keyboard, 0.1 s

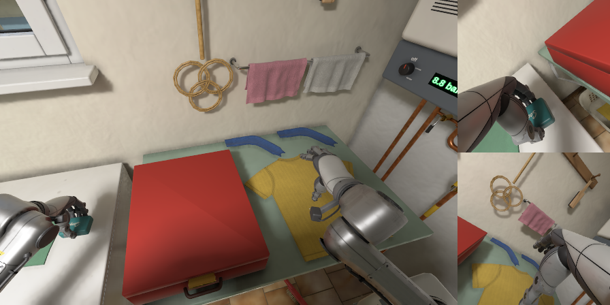R 231 461 393, -3 87 50, -5 -50 86, 104, tips 9 -10 133, 25 112 135, 7 113 135, -11 113 131. L -472 615 327, 2 100 -8, 18 -8 -98, 51, tips 13 -17 134, 25 -84 135, 6 -85 135, -11 -85 131. Base. Head 0 43. Camera 702, 0 68 73, 100 0 0

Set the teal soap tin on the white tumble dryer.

L> d3 f8 s18 q1 x15
